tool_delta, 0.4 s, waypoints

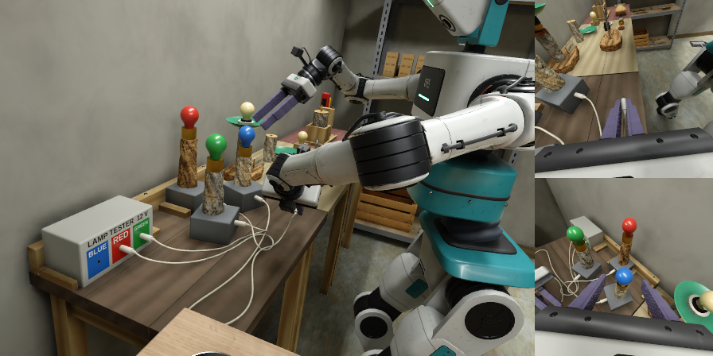R 5 220 1046, -68 71 -19, -28 0 96, 82. L 121 412 883, 23 65 73, 95 0 -31, 11. Base. Camera 1239, 4 35 94, 99 -10 0

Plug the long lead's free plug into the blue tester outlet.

R500500500 L462466422527500477489 B500500500
